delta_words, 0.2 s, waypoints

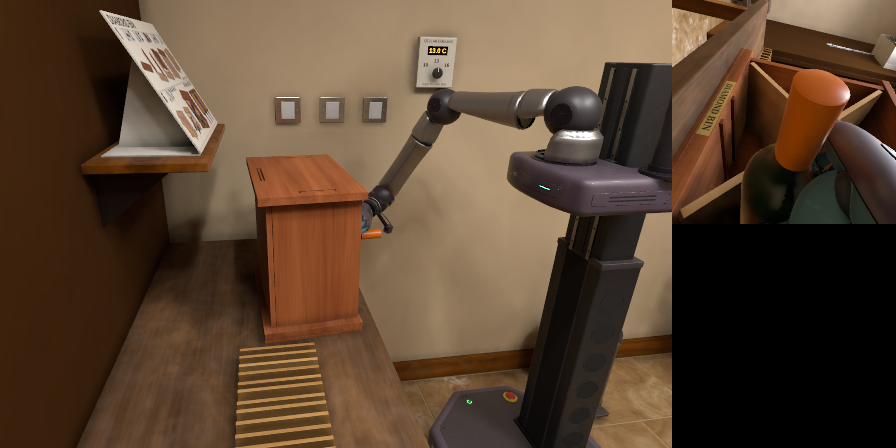R 22 508 1197, -86 41 -31, 25 -21 -95, 67, tips 16 6 125, 22 88 126, 5 88 125, -12 81 121, -27 84 109. Base. Camera 631, 1 37 93, 100 -2 0

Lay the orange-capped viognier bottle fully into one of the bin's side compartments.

R down 5 away 1 tipnear 1 cw 1 close 15t501547489i498472496m500482497r500497500l500500500 B500500500
